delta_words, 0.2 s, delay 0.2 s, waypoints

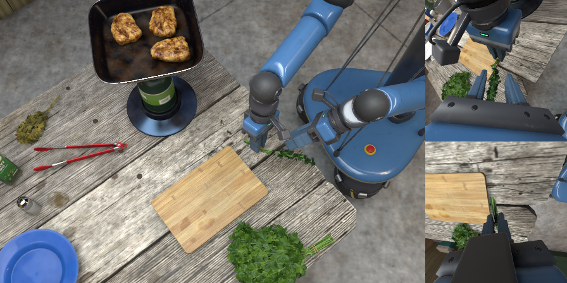R 86 1108 476, -4 97 -25, 69 21 69, 12. L 177 1047 463, -73 68 -8, 40 52 75, 40. Camera 1203, -3 91 40, 100 4 0

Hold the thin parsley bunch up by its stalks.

R left 1 tipaway 0 close 2 L left 11 down 17 near 4 ccw 1
